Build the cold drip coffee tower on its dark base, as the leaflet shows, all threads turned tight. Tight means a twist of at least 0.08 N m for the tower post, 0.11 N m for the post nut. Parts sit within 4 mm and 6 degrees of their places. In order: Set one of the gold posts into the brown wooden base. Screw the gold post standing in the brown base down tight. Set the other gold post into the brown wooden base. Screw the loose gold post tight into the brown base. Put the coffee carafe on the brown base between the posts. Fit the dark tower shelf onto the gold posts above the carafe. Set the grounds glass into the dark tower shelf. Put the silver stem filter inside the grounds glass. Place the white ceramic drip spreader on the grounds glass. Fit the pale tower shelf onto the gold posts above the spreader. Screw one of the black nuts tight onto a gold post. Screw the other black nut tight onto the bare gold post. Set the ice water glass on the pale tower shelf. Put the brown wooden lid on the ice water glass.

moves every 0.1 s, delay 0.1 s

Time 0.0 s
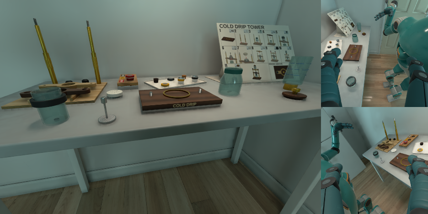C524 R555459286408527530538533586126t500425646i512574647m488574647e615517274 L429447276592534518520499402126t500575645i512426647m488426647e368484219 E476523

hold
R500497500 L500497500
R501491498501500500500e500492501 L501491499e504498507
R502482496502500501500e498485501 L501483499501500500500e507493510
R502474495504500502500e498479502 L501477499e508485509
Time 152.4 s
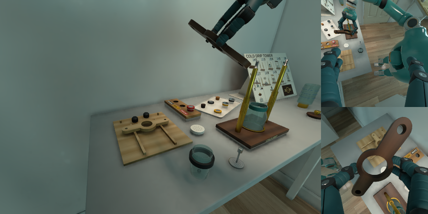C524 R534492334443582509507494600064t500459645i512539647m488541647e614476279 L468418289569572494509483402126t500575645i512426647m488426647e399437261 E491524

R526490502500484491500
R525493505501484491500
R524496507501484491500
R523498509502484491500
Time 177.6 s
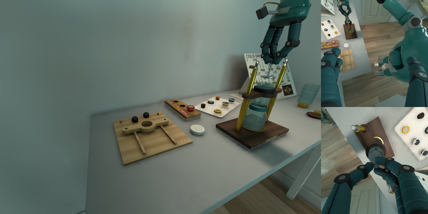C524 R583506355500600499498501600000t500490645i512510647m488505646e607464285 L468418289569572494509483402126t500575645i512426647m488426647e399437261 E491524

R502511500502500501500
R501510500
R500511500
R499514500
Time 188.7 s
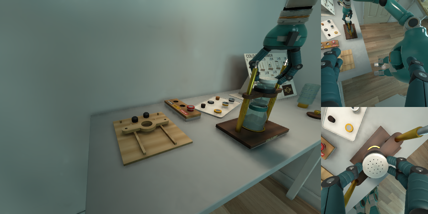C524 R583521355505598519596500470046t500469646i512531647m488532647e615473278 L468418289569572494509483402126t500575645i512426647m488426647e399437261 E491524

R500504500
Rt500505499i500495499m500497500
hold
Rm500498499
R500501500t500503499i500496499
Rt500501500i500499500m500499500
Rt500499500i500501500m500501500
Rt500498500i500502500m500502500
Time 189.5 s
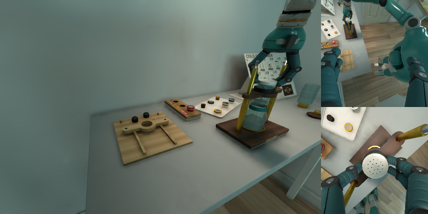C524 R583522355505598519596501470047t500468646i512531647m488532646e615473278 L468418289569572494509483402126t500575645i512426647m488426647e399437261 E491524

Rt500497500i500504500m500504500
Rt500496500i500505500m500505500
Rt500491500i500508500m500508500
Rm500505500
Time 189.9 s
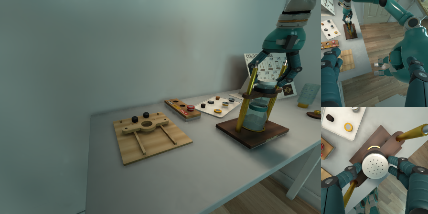C524 R583523355505598519596500470055t500465646i512536647m488537646e615473278 L468418289569572494509483402126t500575645i512426647m488426647e399437261 E491524

hold
hold
hold
hold
R499489498
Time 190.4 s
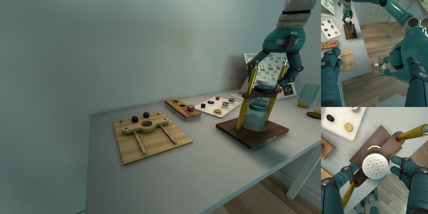C524 R583522355505598519596501470066t500458646i512541647m488540646e615473278 L468418289569572494509483402126t500575645i512426647m488426647e399437261 E491524

R498478496t500496500i500504500m500504500
R496471496500499500500t500491500i500509500m500510500
R493473497500497500500m500509500
R483482504500492500500
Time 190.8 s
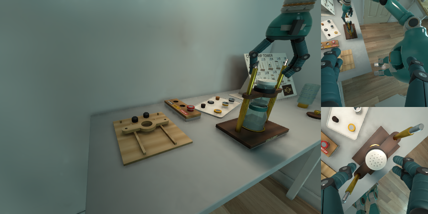C524 R581512354505598520596501472080t500451646i512548647m488548647e615469278 L468417289569572494509483402126t500575645i512426647m488426647e399437261 E491524

R473493511500486499500
R467500515501483499500
R466502516501482499500
R466504515501482499500
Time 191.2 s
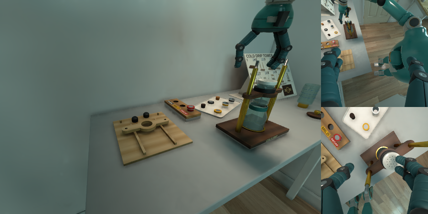C524 R568510359502598521600499496084t500449646i512549647m488550646e607470285 L468418289569572494509483402126t500575645i512426647m488426647e399437261 E491524

R466504516501482499500
R467503516501483499500
R469503514501484500500
R476502511501487500500
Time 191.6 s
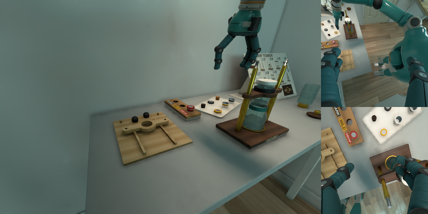C524 R555511365498597522598498519084t500449646i512549647m488550646e598471290 L468418289569572494509483402126t500575645i512426647m488426647e399436261 E491524

R484502508501491499500
R491500504
R497500501
hold
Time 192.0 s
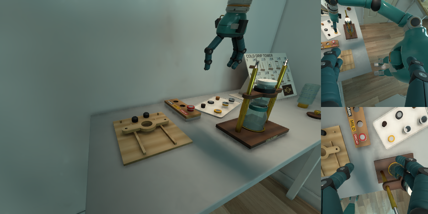C524 R549512368496597523595497530084t500449646i512549647m488550646e592471293 L468418289569572494509483402126t500575645i512426647m488426647e399437261 E491524

hold
B500500504
B501501518
B501502536
B502503551
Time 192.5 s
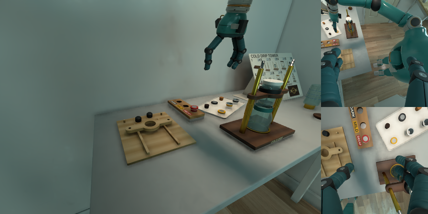C524 R549512368496597523596497529084t500449646i512549647m488550646e593471292 L468418289569572494509483402126t500575645i512426647m488426647e400437262 E491524

B502503559
B502503560
B502503553
B502502541
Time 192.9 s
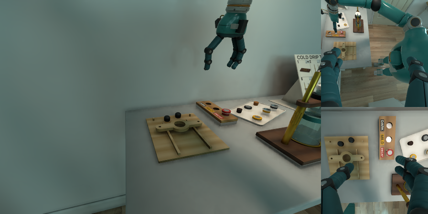C524 R549512368496597523596497529084t500449646i512549647m488550646e592471293 L468418289569572494509483402126t500575645i512426647m488426647e399437261 E491524

B501501524
hold
hold
hold
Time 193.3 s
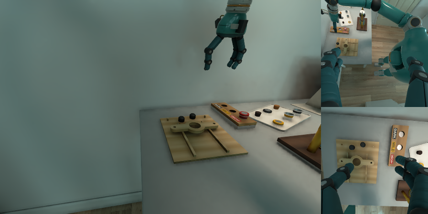C524 R549512368497597523596496529084t500449646i512549647m488550646e592471293 L468418289569572494509483402126t500575645i512426647m488426647e399437260 E491524

hold
hold
hold
hold
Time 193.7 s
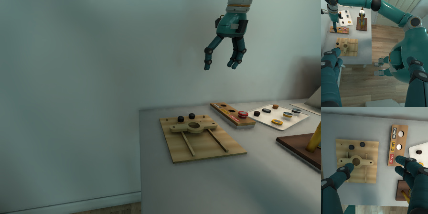C524 R549512368496597523596497529084t500449646i512549647m488550646e592471293 L468418289569572494509483402126t500575645i512426647m488426647e399437261 E491524

R498503500499496500500
R496506501498492499500
R493509501497489498500
R491511501497486498500
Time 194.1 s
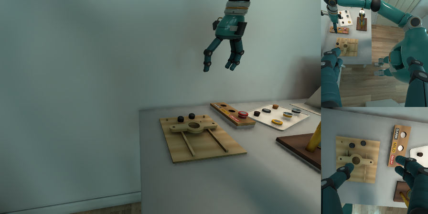C524 R547513368496598521593496537084t500449646i512549647m488550646e591472294 L468418289569572494509483402126t500575645i512426647m488426647e399437261 E491524

R491514499496484498500
R490516497496483498500
R488518495496483498500
R486520493496484498500
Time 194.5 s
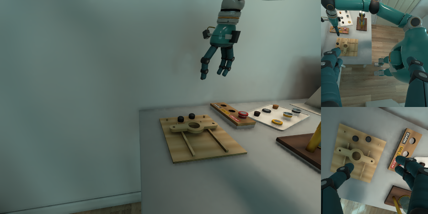C524 R542521367495599513579496561084t500449646i512549647m488550646e585475296 L468418289569572494509483402126t500575645i512426647m488426647e399437261 E491524

R486522491496484497500
R486524489496483497500
R484526487496483498500
R483527485496484498500
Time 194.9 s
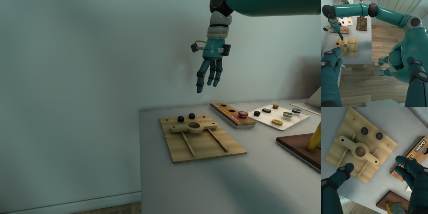C524 R536531362496600506561497579084t500449646i512549647m488550646e581479296 L468418289569572494509483402126t500575645i512426647m488426647e399437261 E491524

R482529484496485497500
R483528484497486497500
R486522486498488498500
R491515490498492499500
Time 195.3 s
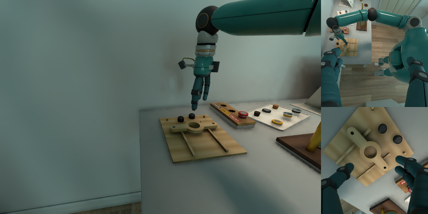C524 R529543355500600501543499590084t500449646i512549647m488550646e577485296 L468418289569572494509483402126t500575645i512426647m488426647e399437261 E491524

R496507495499496500500
R499502499
hold
hold
R500510501e498501500
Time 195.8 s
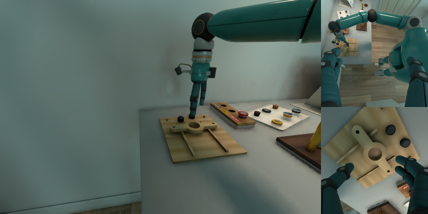C524 R528545353500600500540500592084t500449646i512549647m488550646e577486296 L468418289569572494509483402126t500575645i512426647m488426647e399437261 E491524

R500520501e496505500
R500525501
R500526501499499500500
R501524501
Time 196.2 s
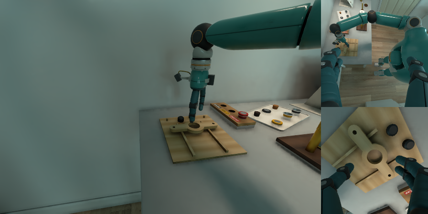C524 R528553354500600500540500592084t500449646i512549647m488550646e574490295 L468418289569572494509483402126t500575645i512426647m488426647e399437261 E491524

R501522500
R500520500
R500517500
R500509500
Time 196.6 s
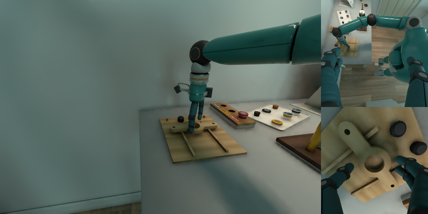C524 R528563354500600499539501592084t500449646i512549647m488550646e572494295 L468418289569572494509483402126t500575645i512426647m488426647e399437261 E491524

R500503500
hold
R500500500t500505500i500496500m500495500
Rt500506500i500495500
Rm500495500
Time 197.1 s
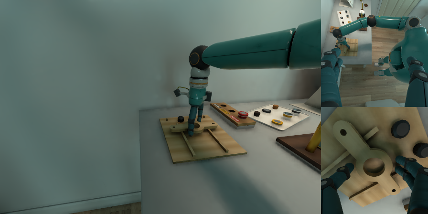C524 R528564354500600499539501592079t500452646i512548647m488548646e572494294 L468418289569572494509483402126t500575645i512426647m488426647e399437261 E491524

Ri500495500m500495500
Ri500495500m500495500
Rt500501500i500495500m500495500
Rt500502500i500495500m500495500
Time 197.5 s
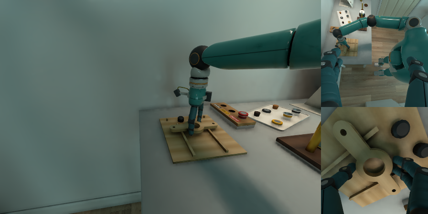C524 R528564354500600499539501592070t500455646i512542647m488542646e572494294 L468418289569572494509483402126t500575645i512426647m488426647e399437261 E491524

Rt500504500i500495500m500495500
Rt500499500i500495500m500500501
Rt500503500i500498500m500498500
Rt500511499i500494499m500492499
Rt500518497i500489498m500487498
Rt500519497i500486498m500486498
Rt500520497i500485498m500484498
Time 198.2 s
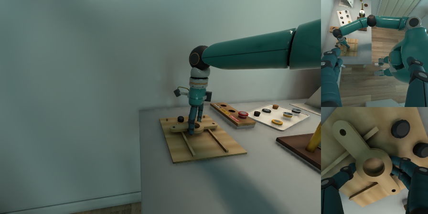C524 R528564354500600499539501592064t500458645i512538647m488539647e572495294 L468418289569572494509483402126t500575645i512426647m488426647e399437261 E491524

Rt500519497
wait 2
R500489500
R500478500
R502471502500499500500
R505469503500497500500
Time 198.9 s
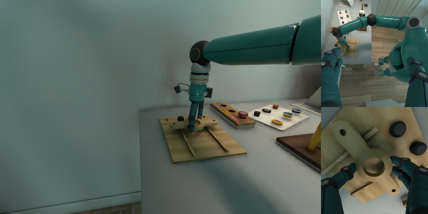C524 R528560354500600500539500592064t500458645i512538647m488539647e573493295 L468418289569572494509483402126t500575645i512426647m488426647e399437261 E491524

R511463506500494501500
R517458508500491502500
R521455510501489503500e516474502
R522454510500488503500
